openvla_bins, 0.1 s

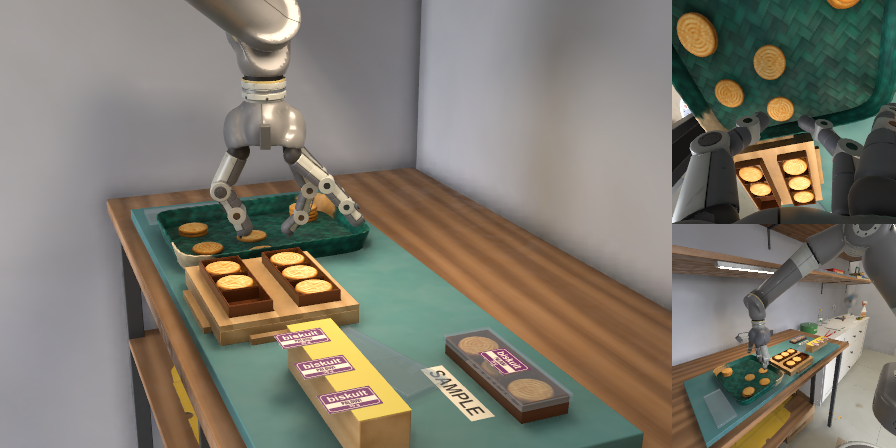R -98 -4 1223, 0 95 33, 100 -2 8, 40, tips 0 -33 176, 30 123 159, 0 30 178, -30 124 157. Base. Camera 467, 0 -95 -33

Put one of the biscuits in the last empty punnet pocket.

128 131 129 128 128 128 67 128 128 128 128 128 128 128 128 128 128 128 128 128 128 128
